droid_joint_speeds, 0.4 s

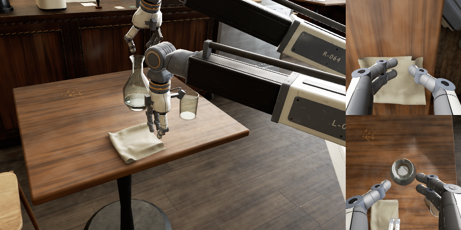R joints -2 108 252 -17 -91 132, 762 -220 986, 29 -28 -91, -68 -73 1, 45, tips 0 -32 145, 12 30 147, -12 31 146. L joints -19 93 198 2 -89 -31, 645 -44 785, 4 -6 -100, -65 76 -7, 19, tips 0 17 145, 12 -18 146, -12 -19 146. Torso joints 491. Camera 420 653 1269, 22 -84 -50, -96 -27 4

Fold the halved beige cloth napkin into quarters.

[0.00, 0.00, -0.001, 0.00, 0.00, 0.00, 0.64, 0.000, 0.000, 0.000, 0.000, 0.000, 0.000, 0.000, 0.000, 0.000, 0.05, 0.00, -0.037, 0.00, 0.01, 0.08, 0.89, 0.000, 0.007, 0.003, 0.000, -0.001, 0.002, 0.000, 0.003, 0.000, 0.000]
